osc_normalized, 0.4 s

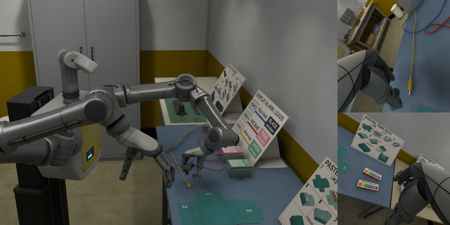R 442 -449 378, 0 0 -100, 100 0 0, 104, tips 9 -10 133, 25 112 135, 6 113 135, -11 113 131. L 519 96 68, -12 -21 -97, 86 -51 0, 10, tips 17 -32 122, 18 -69 124, 7 -47 80, -11 -44 71. Base. Camera 619 -1275 886, -13 92 -36, 99 15 1

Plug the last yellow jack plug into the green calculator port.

[0.000, 0.002, 0.001, 0.000, 0.000, 0.000, -1.00, 0.000, 0.000, 0.000, 0.000, 0.000, 0.000, 0.000, 0.000, 0.000, 0.000, 0.000, 0.000, 0.001, 0.005, -0.011, -0.002, -0.013, 0.441, 0.81, 0.000, 0.000, 0.000, 0.000, 0.000, 0.000, 0.000, 0.000, 0.000, 0.000, 0.000, 0.000, 0.000, 0.000, 0.000]
